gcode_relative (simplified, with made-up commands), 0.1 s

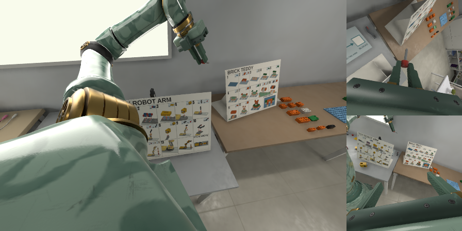R 480 -233 557, 22 82 -53, 91 3 42, 110. L 473 441 382, 53 -28 -80, 34 -80 50, 17. Base. Head 62 47. Camera 141 71 567, 33 60 -73, 88 -48 0

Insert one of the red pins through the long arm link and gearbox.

T2 G91 G1 X-3.8 Y7.5 Z-15.2 A0.6 B3.6 C5.1 S15.0
